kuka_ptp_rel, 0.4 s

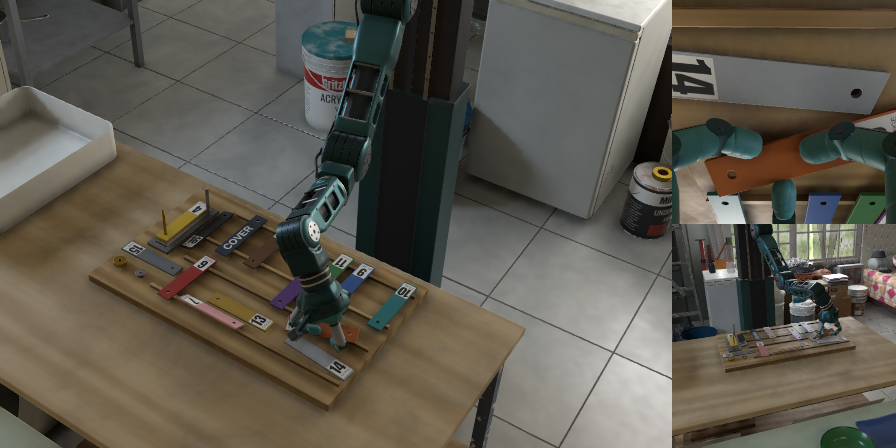R joints -9 39 59 31 -81 137, 565 141 36, -23 2 -97, -55 -83 12, 33, tips 0 -26 137, 19 11 135, -23 13 136. Torso joints 720. Base. Camera 1652 707 1326, -69 -35 -64, -48 88 3

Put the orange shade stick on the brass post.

PTP_REL {A1 -3.15, A2 -2.13, A3 3.95, A4 -1.35, A5 0.47, A6 4.56}
GRIP(17.7)
SET_index({index_x 1.2, index_y 0.0, index_z -0.1})
